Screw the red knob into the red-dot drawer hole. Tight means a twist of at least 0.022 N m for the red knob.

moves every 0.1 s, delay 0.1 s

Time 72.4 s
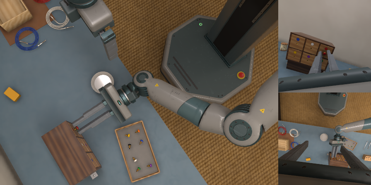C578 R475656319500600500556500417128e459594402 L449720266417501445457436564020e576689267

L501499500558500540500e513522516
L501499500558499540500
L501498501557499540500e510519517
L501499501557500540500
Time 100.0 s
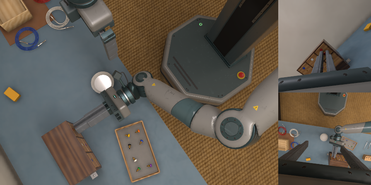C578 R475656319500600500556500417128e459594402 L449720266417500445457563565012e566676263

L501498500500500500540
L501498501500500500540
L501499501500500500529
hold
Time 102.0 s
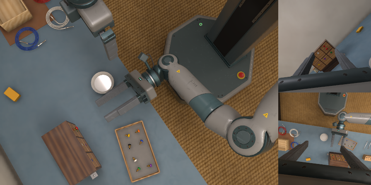C578 R475656319500600500556500417128e459594402 L470716280417500444457563565080e575679259

hold
hold
hold
hold
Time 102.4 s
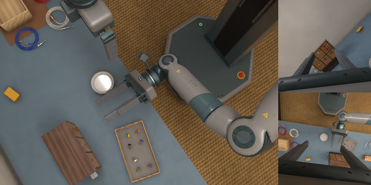C578 R475656319500600500556500417128e459594402 L470716280417500444457563564080e575679259

hold
hold
hold
hold
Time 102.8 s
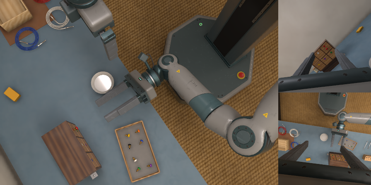C578 R475656319500600500556500417128e459594402 L470716280417500444457563564080e575679259

hold
hold
hold
hold
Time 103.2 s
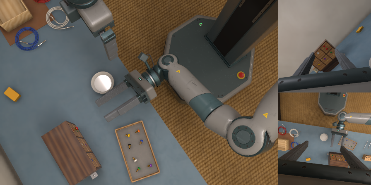C578 R475656319500600500556500417128e459594402 L470716280417500444457563565080e575679259

done
